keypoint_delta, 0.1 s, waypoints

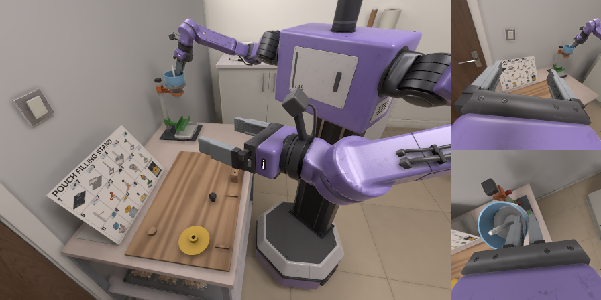R -263 350 1132, -42 88 20, 41 -1 91, 16. L -16 222 329, -80 7 60, 60 14 79, 94. Base. Camera 710, -4 62 79, 100 6 0

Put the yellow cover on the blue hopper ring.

R510460500500500500500500500 L500500499 B500500500
